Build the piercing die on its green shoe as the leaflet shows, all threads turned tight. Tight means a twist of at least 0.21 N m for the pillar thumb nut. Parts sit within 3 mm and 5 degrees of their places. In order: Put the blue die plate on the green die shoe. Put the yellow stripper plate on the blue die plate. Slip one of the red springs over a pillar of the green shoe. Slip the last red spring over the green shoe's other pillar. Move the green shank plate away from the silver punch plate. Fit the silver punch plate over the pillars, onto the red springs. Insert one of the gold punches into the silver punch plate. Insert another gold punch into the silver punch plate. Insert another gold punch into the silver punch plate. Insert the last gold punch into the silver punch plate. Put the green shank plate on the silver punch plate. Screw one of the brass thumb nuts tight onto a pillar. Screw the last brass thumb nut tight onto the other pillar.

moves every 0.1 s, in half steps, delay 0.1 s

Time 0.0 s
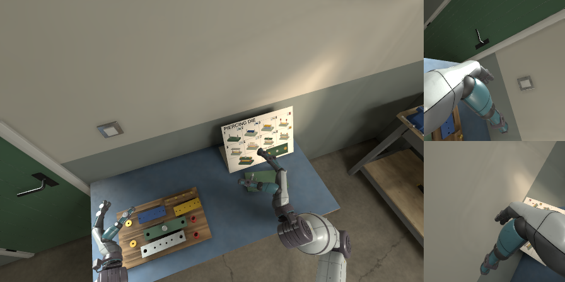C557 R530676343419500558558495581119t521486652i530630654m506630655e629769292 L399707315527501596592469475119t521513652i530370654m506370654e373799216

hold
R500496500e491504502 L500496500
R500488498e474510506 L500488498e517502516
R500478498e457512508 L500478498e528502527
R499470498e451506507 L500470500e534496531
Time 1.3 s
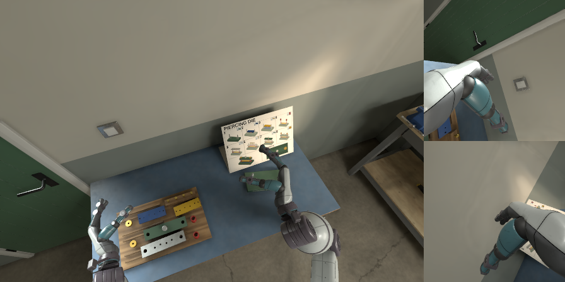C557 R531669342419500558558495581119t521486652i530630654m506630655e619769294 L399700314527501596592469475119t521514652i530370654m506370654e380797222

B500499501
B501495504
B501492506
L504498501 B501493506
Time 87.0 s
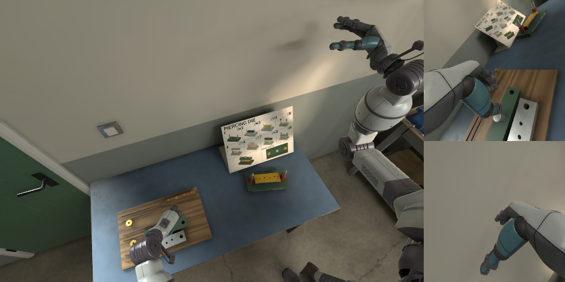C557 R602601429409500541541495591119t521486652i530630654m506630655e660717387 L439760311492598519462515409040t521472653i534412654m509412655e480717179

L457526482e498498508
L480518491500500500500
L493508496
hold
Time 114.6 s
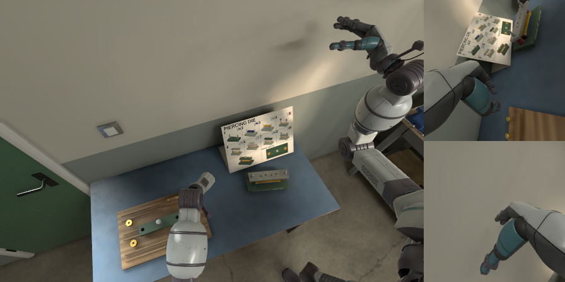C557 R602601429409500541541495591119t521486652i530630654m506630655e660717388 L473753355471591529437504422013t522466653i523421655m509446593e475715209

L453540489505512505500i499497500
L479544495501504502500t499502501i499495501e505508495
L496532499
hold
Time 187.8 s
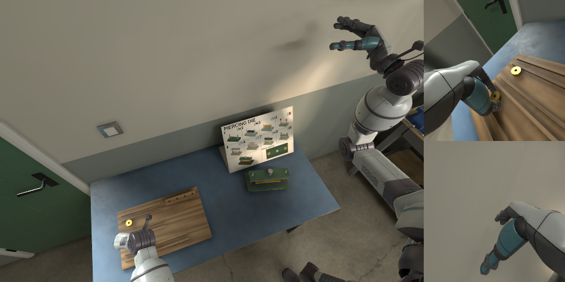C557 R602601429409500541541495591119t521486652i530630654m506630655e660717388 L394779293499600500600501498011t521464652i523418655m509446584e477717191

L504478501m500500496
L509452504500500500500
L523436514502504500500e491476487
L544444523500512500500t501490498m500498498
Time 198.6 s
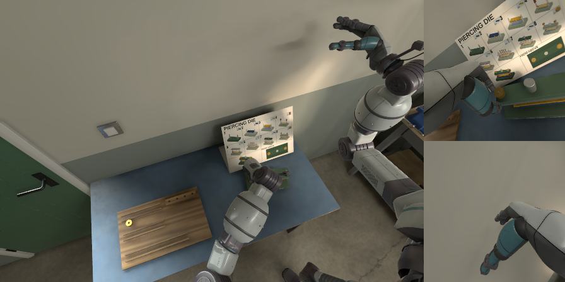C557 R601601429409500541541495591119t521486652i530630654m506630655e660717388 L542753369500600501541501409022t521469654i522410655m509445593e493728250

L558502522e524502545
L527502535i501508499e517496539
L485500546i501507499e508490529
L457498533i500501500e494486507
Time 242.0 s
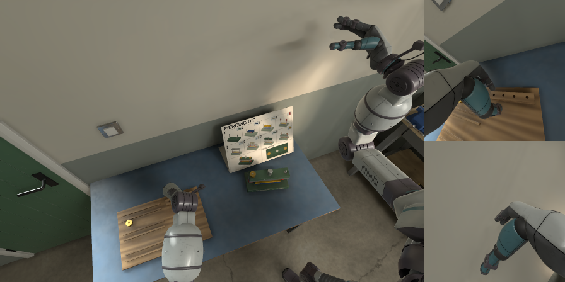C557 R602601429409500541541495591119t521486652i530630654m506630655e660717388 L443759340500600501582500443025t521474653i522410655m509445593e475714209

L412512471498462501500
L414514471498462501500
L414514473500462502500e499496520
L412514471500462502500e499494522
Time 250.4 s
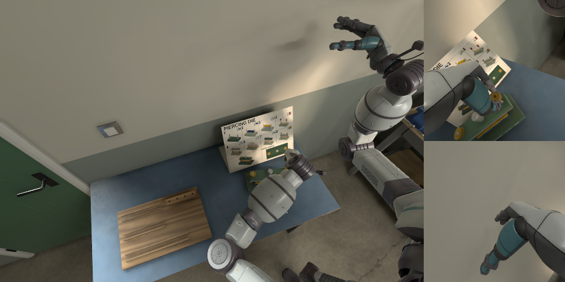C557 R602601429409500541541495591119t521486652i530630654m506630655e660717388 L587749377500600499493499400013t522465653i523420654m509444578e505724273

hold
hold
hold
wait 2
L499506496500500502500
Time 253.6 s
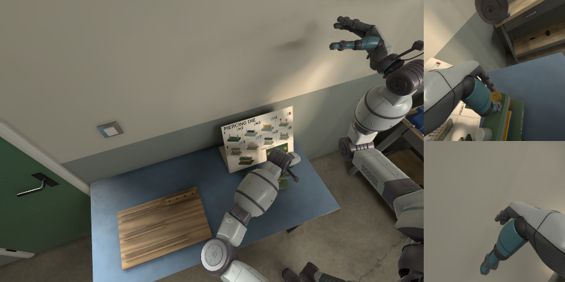C557 R602601429409500541541495591119t521486652i530630654m506630655e660717388 L587755378500600500427500431017t521468653i523416654m509444578e499716272

L473500510500488500500m500501502
L480500489500488500500t500501500i500499500m500501507
L499500471500488500500
L519500463500486500500m500500507
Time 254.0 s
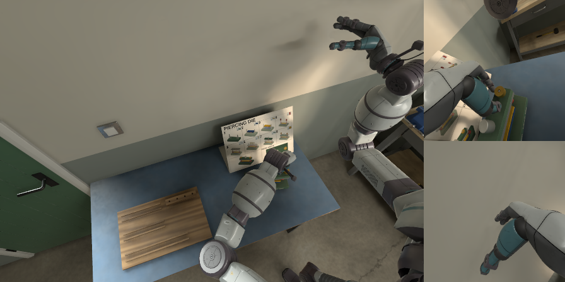C557 R602601429409500541541495591119t521486652i530630654m506630655e660717388 L583755377500600499434500425019t521468653i522414655m509445584e497717269

L536500459500488500500t500501500i500501500m499500507e495506486
L547502460500488500500i501507499m500501506e501508494
L545500494500488502500i501510499m500500503e518506519
L533500535500488500500i501509499m500500501
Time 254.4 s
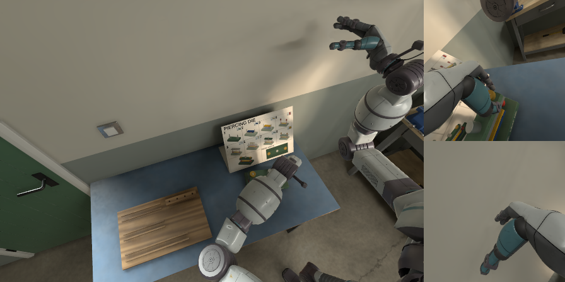C557 R602601429409500541541495591119t521486652i530630654m506630655e660717388 L590755371500600500441500419019t521469653i523414655m509446591e498719269

L508500553498488500500i500502500m500500501
L481502547498488500500i500499500
L460500540500488500500
L449502533502488500500t493494499m500500501
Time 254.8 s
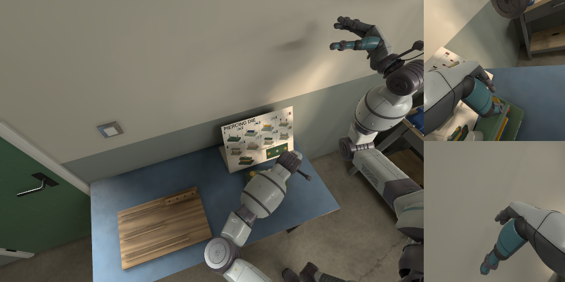C557 R602601429409500541541495591119t521486652i530630654m506630654e660717388 L589754380500600498448498414028t528479654i523416654m509446592e502718274

L453504499502488500500t491487498i500499500
L472502461502488500500t495488498
L500500449502488500500t499496499
L527498457502488500500t502501500
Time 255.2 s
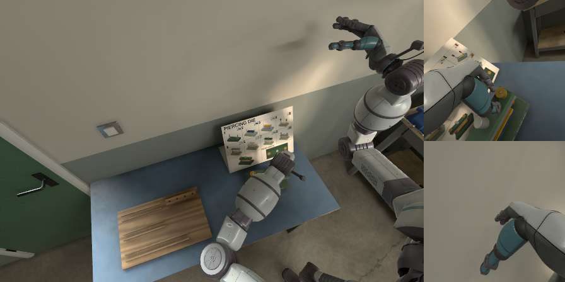C557 R601602430409500541541495591119t521486652i530630654m506630655e660717388 L583755376500600499456500410016t519466652i523414655m509446592e498720267

L545500466500488500500t502503501e510512502
L556502474498488500500i501507500
L543502508498488501500i501511499
L522500544500488502500i501509499
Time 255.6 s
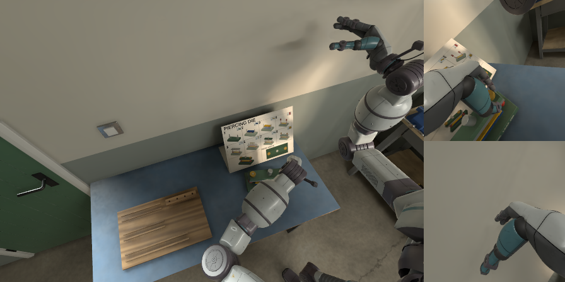C557 R602601429409500541541495591119t521486652i530630654m506630654e660717388 L592755372500600499465499406019t521469653i523414655m509446592e502723270

L494498552500488500500i500501500
L470502538500488500500
L450502527502488500500i500498500
L440502521502488500500t494494499
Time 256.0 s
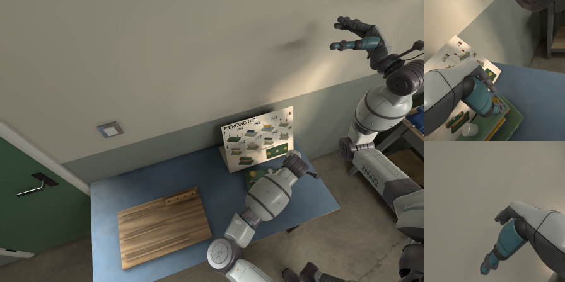C557 R602601429409500541541495591119t521486652i530630654m506630655e660717388 L588754380500600499473499404028t527479654i523416655m509446592e504722273

L453504489502488500500t493488498
L482502457500488500500t496488498e478508464
L516502450500488500500t500496499e491512477
L535496465500488500500t501501500
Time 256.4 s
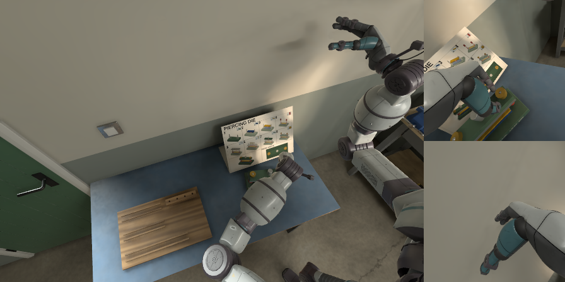C557 R601602430409500541541495591119t521486652i530630654m506630655e660717388 L583755375500600500482500402016t520467652i523415655m509446592e500724268

L555500478500488500500
L562502488500488502500t501502501
L543504518500488502500i502510499
L509500549500488502500i501508499
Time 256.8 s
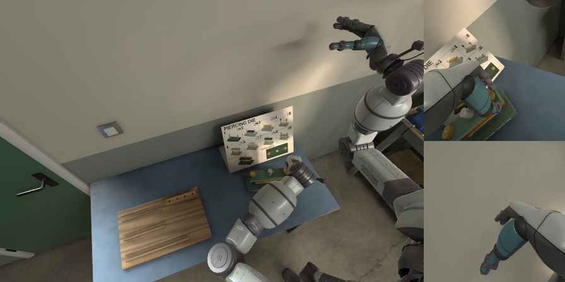C557 R602601429409500541541495591119t521486652i530630654m506630655e660717388 L593755374500600500491500400019t521469653i523414655m509446592e507727272

L478500548498488500500i500501500
L461500528500488500500
L444502511502488500500e479492483
L435502507502488500500t494495499
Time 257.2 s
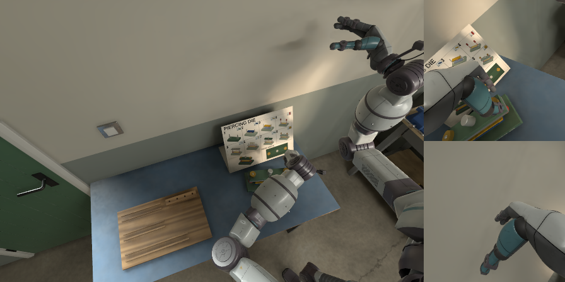C557 R602601429409500541541495591119t521486652i530630654m506630655e660717387 L588755380500600499500499400027t527478655i523416655m509446592e508726274

L451502509t492489498
L480504507t495488498
Lt499496499
Lt501501500
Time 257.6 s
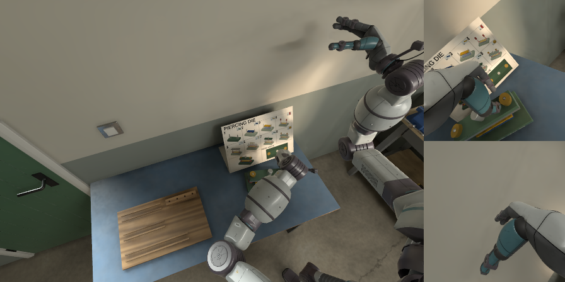C557 R601602430409500541541495591119t521486652i530630654m506630655e660717387 L581755382500600499503499400016t519467653i523415655m509446592e505725272

Lt502502500
hold
L499500498
L499502498
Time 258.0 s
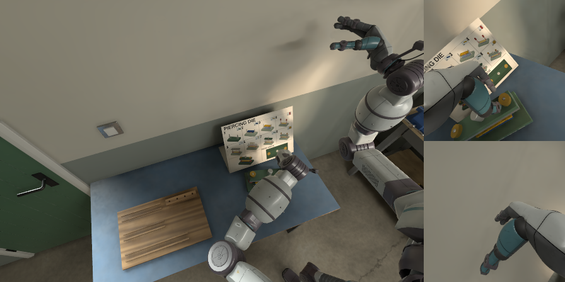C557 R602601429409500541541495591119t521486652i530630654m506630655e660717387 L581755381500600500503500400018t521469653i523415655m509446592e505725272

hold
hold
hold
hold
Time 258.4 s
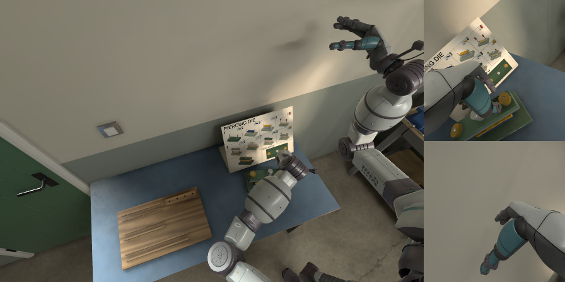C557 R602601429409500541541495591119t521486652i530630654m506630655e660717387 L581755381500600500503500400018t521469653i523415655m509446592e505725272

L507500471
L515500446
L526500451
L539498476
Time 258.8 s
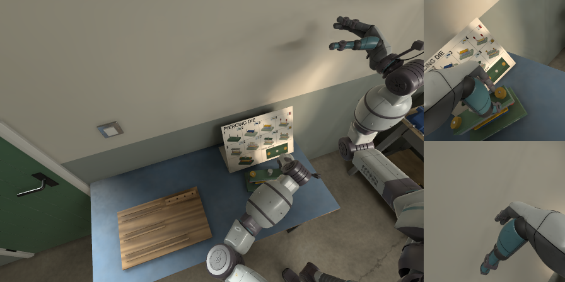C557 R601601429409500541541495591119t521486652i530630654m506630655e660717387 L584755373500600500503500400020t521469653i522412655m509446592e504727268

L554500490
L564502499i501508499e529504534
L542502522i502512499
L505498548i501510499
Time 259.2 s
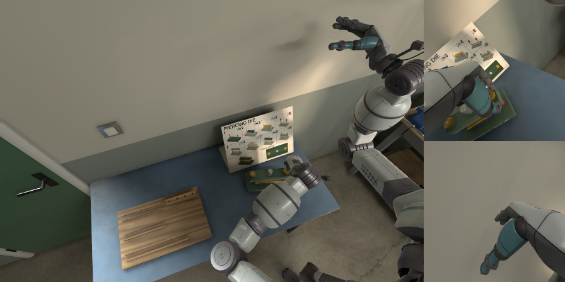C557 R602602430409500541541495591119t521486652i530630654m506630655e660717388 L593755374500600500503500400018t521469653i523415655m509446592e509728274

L473498545i500502500
L459500525i499498500
L446502510
L438502502t494496500i500498500
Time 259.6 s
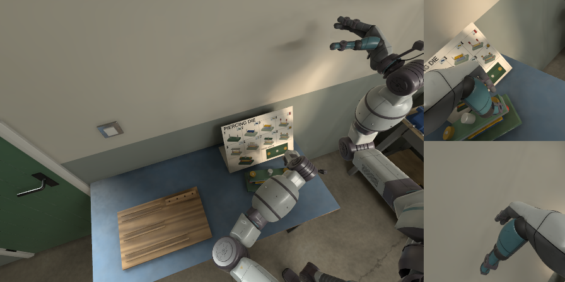C557 R602601429409500541541495591119t521486652i530630654m506630655e660717388 L587754380500600499503499400027t526477654i523416655m509446592e508726274

L458504478t493490499
L492502455t496490499e477504468
L525502457t500497500e493506486
L541498475t502500500
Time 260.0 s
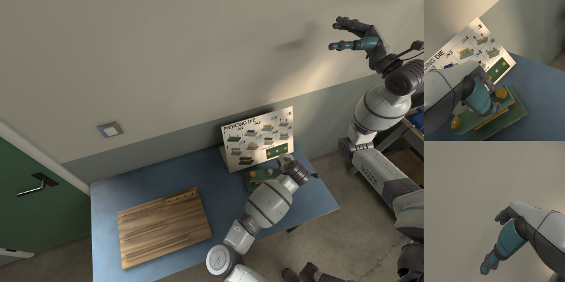C557 R601602429409500541541495591119t521486652i530630654m506630655e660717388 L583755374500600500503500400018t520468653i523414655m509446592e504727269

L556500489t502502500
L563502496i501507499
L540502522t500501500i502512499
L503500548i501510499
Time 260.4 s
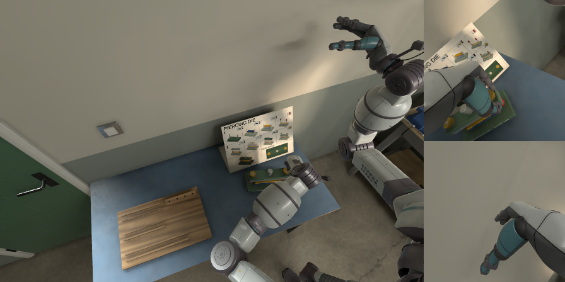C557 R602602429409500541541495591119t521486652i530630654m506630655e660717388 L593755374500600500503500400019t522469653i523414655m509446592e509729274

L473498545i500502500
L459502525i500498500
L446502510e472488479
L438502502t494495499e465486473
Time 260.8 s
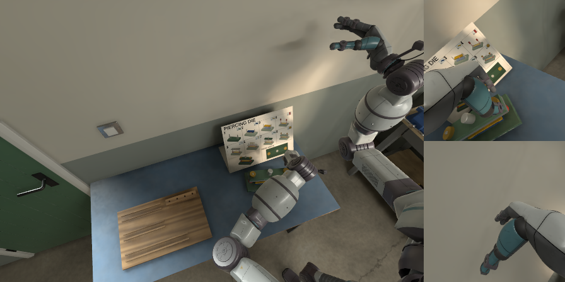C557 R602601429409500541541495591119t521486652i530630654m506630655e660717387 L587754380500600499503499400027t527478654i523416655m509446592e508726274

L458502478t493490499
L492504455t495489498
L525502457t499497500
L543498475t501501500
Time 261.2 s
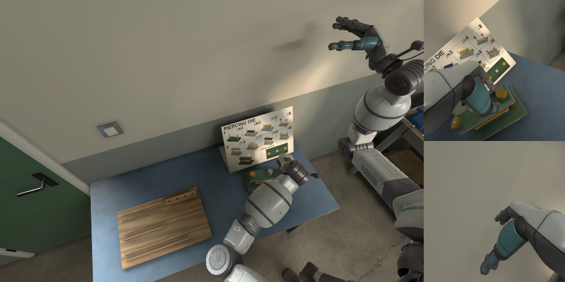C557 R601602429409500541541495591119t521486652i530630654m506630655e660717388 L583755374500600500503500400018t519467653i523412655m509446592e504727268

L556500489
L561502496i501507499
L538502521t501501500i501511499
L503500548i501509499e517484531
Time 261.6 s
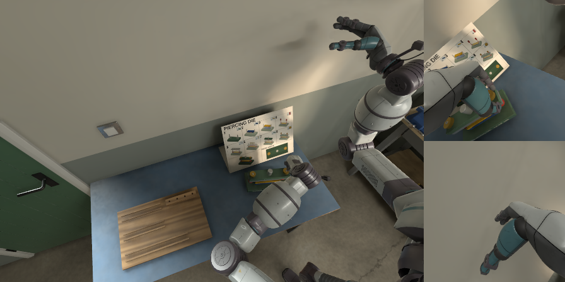C557 R602602429409500541541495591119t521486652i530630654m506630655e660717388 L593755374500600500503500400019t521469653i523414655m509446592e510729274

L475498545i500502500
L459500523i500499500
L446502510
L437502504t495496499i500498500
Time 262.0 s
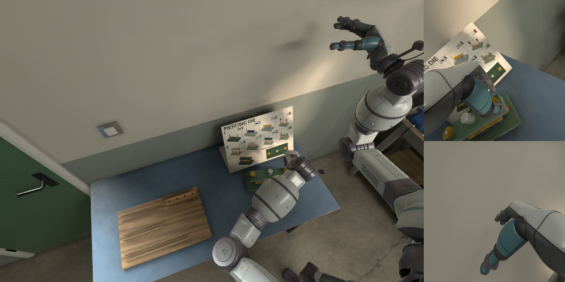C557 R602601429409500541541495591119t521486652i530630654m506630655e660717387 L587755380500600499503499400026t527478654i523416654m509446592e508726274

L458504478t493490499
L493502453t495489499
L525502457t499496500e493508486
L543498475t501500500
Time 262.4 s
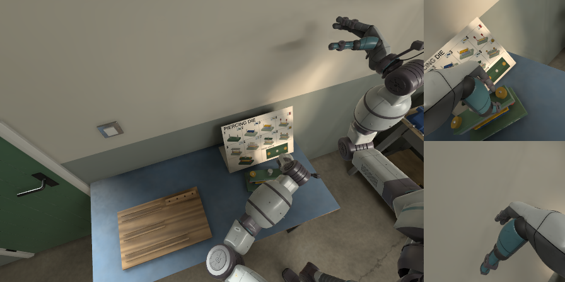C557 R601602429409500541541495591119t521486652i530630654m506630655e660717388 L583755374500600500503500400017t519467653i523413655m509446592e504727268

L554500490t502502500i500502500
L561502496
L540502522i502512499
L505500547i501510499
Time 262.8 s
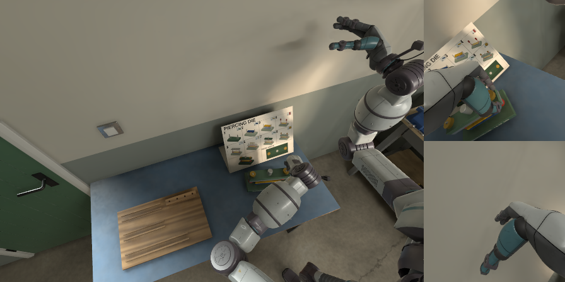C557 R602602429409500541541495591119t521486652i530630654m506630655e660717388 L593755374500600500503500400019t521469653i523414655m509446592e509729274

L473498545i500502500
L459502525i499498500
L446502510e472488481
L437502507t494496499i500498500
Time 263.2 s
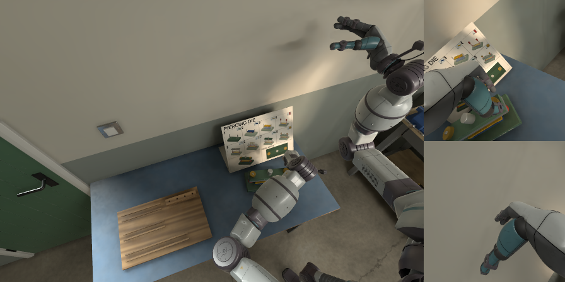C557 R602601429409500541541495591119t521486652i530630654m506630655e660717388 L588755380500600499503499400026t527477654i523415655m509446592e508726274

L449502506t492491499
Lt495489499
L497502503t499495500
Lt501500500
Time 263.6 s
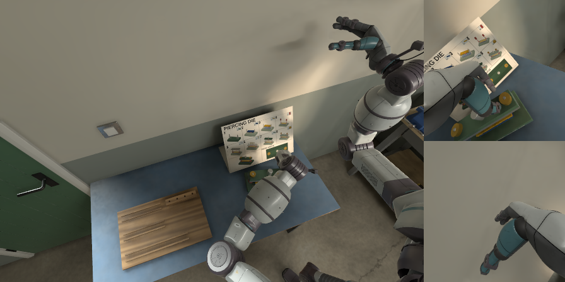C557 R601602430409500541541495591119t521486652i530630654m506630655e660717388 L581755381500600500503500400017t520467653i523415655m509446592e505725272

hold
hold
Lt501501500
hold
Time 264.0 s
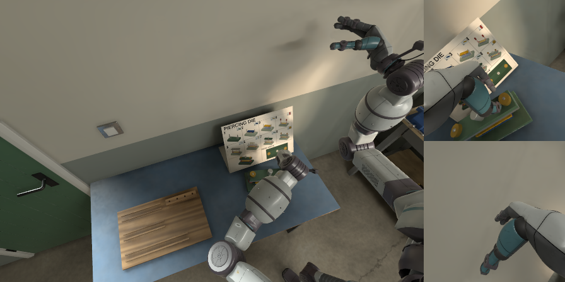C557 R602601429409500541541495591119t521486652i530630654m506630655e660717388 L581755381500600500503500400018t521469653i523415655m509446592e505725272

hold
L505500470
L512500443
L525500448
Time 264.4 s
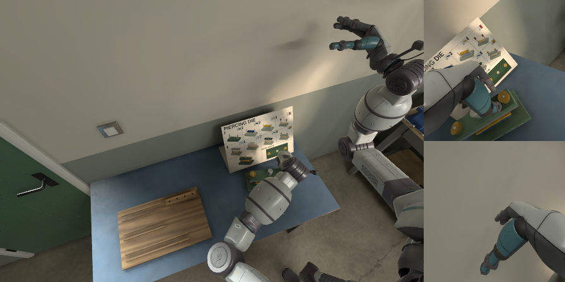C557 R602602430409500541541495591119t521486652i530630654m506630655e660717388 L582755376500600500503500400018t521469653i523415655m509446592e504727269

L537498474
L554500490i500506499
L562502498i501509499e529504532
L544502523i502514499e527494535
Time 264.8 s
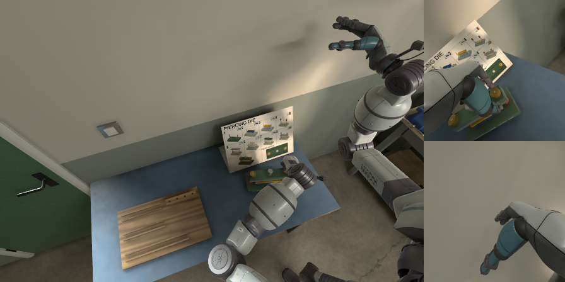C557 R601602430409500541541495591119t521486652i530630654m506630655e660717388 L591755373500600500503500400022t521469653i521407655m509446592e508729271

L505502547i502513498
L475500545i500503499
L459502525i500498500
L446500510i499496501
